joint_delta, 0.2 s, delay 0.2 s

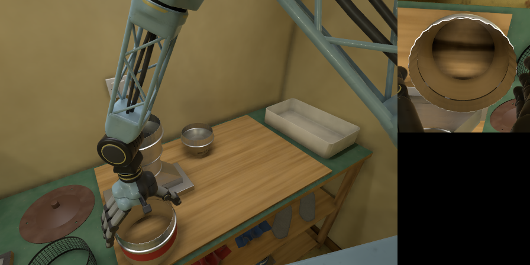R joints -30 45 18 113 -29 26 -38, 485 416 126, -1 -1 -100, -29 96 0, 152, tips 0 -108 165, 30 106 168, 0 107 167, -30 107 167. Torso joints 688. Camera 43 321 709, 81 -15 -57, -21 -98 -4

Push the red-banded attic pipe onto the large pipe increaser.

R498500497502498495502500t500519509i500490505m500490505r500490505
